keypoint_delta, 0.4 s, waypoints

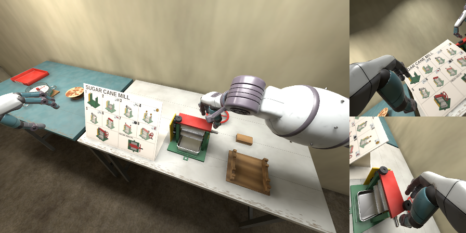R 155 448 398, 17 98 9, -35 -2 94, 62, tips 21 17 153, 33 99 154, 9 99 154. L -501 394 364, 29 85 45, -45 53 -72, 71, tips 21 -12 153, 34 -104 155, 9 -104 154. Base. Head 0 48. Camera 657, 0 74 67, 100 0 0

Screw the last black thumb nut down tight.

R487501512512498500508498508t500500500i501500500m500500500 L499501501498502496502498503t500501500i500500500m500500500 B500500500 E499499
